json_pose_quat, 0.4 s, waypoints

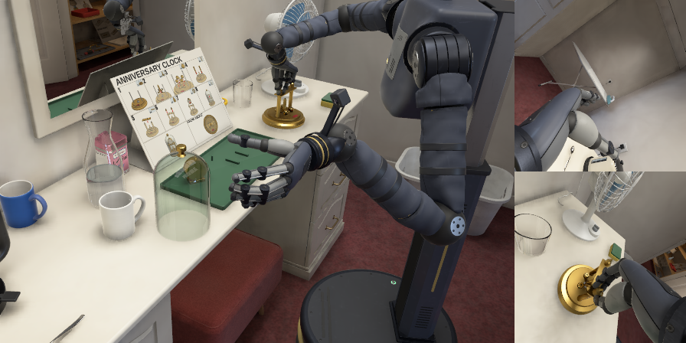R 413 -432 134, 0 0 -100, -45 -89 0, 10, tips 11 34 124, 24 58 125, 5 60 125, -10 43 56, -22 42 51. L 447 562 390, 97 20 12, 19 -98 10, 96, tips 15 12 123, 21 -106 124, 4 -106 125, -13 -107 122, -28 -104 102. Camera 372 1229 762, 5 -86 -51, -99 -9 5
{"right": {"position": [0.413, -0.432, 0.134], "rotation": [0.000, 0.973, -0.232, 0.000], "gripper": 0.010, "thumb": [0.011, 0.034, 0.124], "index": [0.024, 0.058, 0.125], "middle": [0.005, 0.060, 0.125], "ring": [-0.010, 0.043, 0.056], "little": [-0.022, 0.042, 0.051]}, "left": {"position": [0.447, 0.562, 0.390], "rotation": [0.039, -0.656, -0.103, -0.747], "gripper": 0.096, "thumb": [0.015, 0.012, 0.123], "index": [0.021, -0.106, 0.124], "middle": [0.004, -0.106, 0.125], "ring": [-0.013, -0.107, 0.122], "little": [-0.028, -0.104, 0.102]}}

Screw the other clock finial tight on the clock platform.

{"right": {"position": [0.413, -0.431, 0.135], "rotation": [0.000, 0.972, -0.233, 0.000], "gripper": 0.026, "thumb": [0.014, 0.026, 0.124], "index": [0.024, 0.067, 0.125], "middle": [0.005, 0.067, 0.125], "ring": [-0.010, 0.041, 0.061], "little": [-0.021, 0.039, 0.055]}, "left": {"position": [0.446, 0.562, 0.390], "rotation": [0.037, -0.656, -0.102, -0.747]}}
